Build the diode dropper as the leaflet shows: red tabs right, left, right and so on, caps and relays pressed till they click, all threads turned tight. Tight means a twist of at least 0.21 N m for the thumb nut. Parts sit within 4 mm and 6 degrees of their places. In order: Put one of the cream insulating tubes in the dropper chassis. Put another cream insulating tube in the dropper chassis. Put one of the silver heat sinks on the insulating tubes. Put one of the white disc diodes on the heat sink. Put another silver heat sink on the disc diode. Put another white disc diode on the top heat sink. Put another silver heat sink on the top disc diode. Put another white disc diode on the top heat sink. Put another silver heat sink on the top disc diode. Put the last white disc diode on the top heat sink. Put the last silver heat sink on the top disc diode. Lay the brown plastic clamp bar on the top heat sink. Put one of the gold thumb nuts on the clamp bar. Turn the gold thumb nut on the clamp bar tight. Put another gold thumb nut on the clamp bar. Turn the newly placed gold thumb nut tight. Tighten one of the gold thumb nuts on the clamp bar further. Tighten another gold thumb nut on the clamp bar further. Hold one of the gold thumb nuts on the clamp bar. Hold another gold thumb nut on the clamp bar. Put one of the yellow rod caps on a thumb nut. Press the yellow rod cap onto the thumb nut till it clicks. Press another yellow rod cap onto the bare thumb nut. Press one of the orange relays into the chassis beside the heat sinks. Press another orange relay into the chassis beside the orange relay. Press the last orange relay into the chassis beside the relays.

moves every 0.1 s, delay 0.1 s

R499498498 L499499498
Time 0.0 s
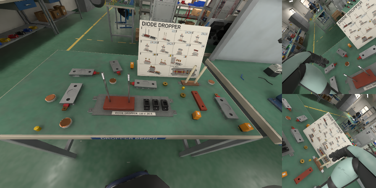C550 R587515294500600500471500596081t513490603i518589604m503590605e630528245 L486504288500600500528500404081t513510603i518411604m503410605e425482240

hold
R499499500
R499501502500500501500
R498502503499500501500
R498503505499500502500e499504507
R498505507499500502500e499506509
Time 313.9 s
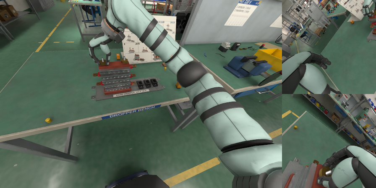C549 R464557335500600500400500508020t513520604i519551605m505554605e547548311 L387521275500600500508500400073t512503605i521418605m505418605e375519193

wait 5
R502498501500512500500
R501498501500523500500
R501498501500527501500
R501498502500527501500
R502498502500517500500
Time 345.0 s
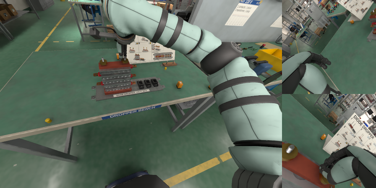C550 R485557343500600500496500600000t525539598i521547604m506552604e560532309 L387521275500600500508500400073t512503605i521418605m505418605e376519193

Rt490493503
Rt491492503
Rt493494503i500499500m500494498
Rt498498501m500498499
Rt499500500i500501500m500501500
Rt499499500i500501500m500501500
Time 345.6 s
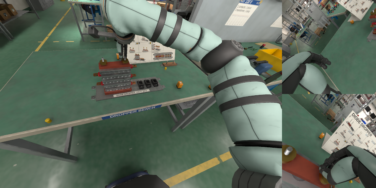C550 R485557343500600500498500600000t526538599i521547604m506553605e559531309 L387521275500600500508500400073t512503605i521418605m505418605e376519192

Rt498497501i500501500m500501500
R503499498t497495501i500501499m500502499
Rt495489504i500507500m500505500
Rt489475506i500515500m500512500
Rt487468507i499516501m500510501
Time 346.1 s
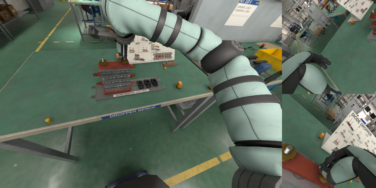C549 R485557343500600500498500600005t527538597i521553604m506558605e559531309 L387521275500600500508500400073t512503605i521418605m505418605e375519193

Rt483464506i499510501
Rt481460504m500501500
Rt479457502i499500500
Rt476457500
Rt476467497
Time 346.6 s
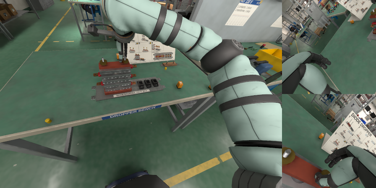C550 R485557343500600500499500600045t515508605i520566605m506565605e559530309 L387521275500600500508500400073t512503605i521418605m505418605e376519192

Rt499506500
Rt508517503
Rt510519503
Rt506512501
hold
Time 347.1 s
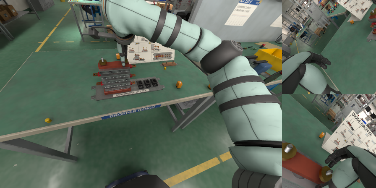C549 R485557343500600500498500600044t511509604i520565605m506565605e559531309 L387521275500600500508500400073t512503605i521418605m505418605e375519193

hold
hold
hold
hold
hold
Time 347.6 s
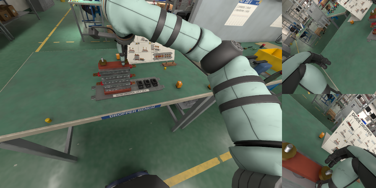C549 R485557343500600500498500600040t512513605i520565605m506565605e559531310 L387521275500600500508500400073t512503605i521418605m505418605e375519193

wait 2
R501491499t500499500i500502500m500502500 L505505501500502500500t500495500i499505500m500505500
R502482499e496496499 L508513502500504500500t500489500i499511500m500511500
R508475498500499500500 L511520504500506500500t500488500i500511500m500512500
R515471496500498500500 L515526505500508500500t500489500i500511500m500512500
R528471493500496500500 L518533507500509500500t500489500i500511500m500511500
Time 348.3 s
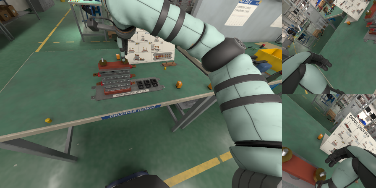C549 R486551343500600500497500600043t512512605i520567605m506567605e559528309 L390527277500600500502500400055t513494605i520427605m505427606e375521192

R540474492500493500500 L520538508500511500500t500497500i500502500m500502500
R546479491500492500500 L522540509500512500500t501487498i500506499m500506498
R548482491500492500500 L522541509500512499500t500499500i500503500m500503500
R548484491500492499500e541504488 L522542509501512499500t500499500i500502500m500502500e499502503
R548484490499492499500e540505486 L521543509501512500500t501490498i499507499m500507499
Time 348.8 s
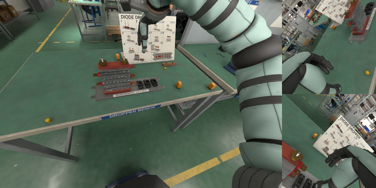C549 R506539339499600501485499599043t512512605i520567605m506567605e579524304 L400549282500600499482499402032t513481604i520437605m505437605e374523191

R549484490499492500500e540504482 L521542509500512500500t499500500i500501500m500501500
R549485491499492500500e538503479 L521542508500512500500t500494499i500504499m500503499
R549484490499492499500e535502477 L520540508501511500500t499505501i501498501m500497501
R549484490500492499500 L517538507501510500500
R548484490500492500500 L513533505500507500500e500499521
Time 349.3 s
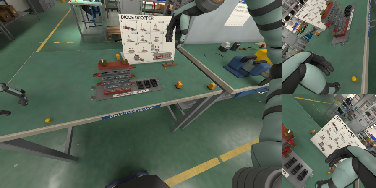C549 R532531334500600500469500595043t512512605i520567605m506567605e601526293 L411573287500600500460500408026t513479604i520441605m505441605e373524198

R548484490499492499500 L509527503500505500500i500499500
R546484491499493499500 L505520501
R542485491500493500500 L502515500
R534488492500494500500 L501507500
R524491494499496499500
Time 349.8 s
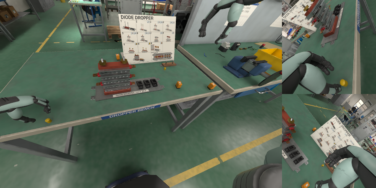C549 R558523329499600501456499590043t512512605i520567605m506567605e616525275 L415587289500600500453500412032t512483604i520439606m505438605e372524205

R513495497
R504498499
hold
L500498499500501500500
L500498498
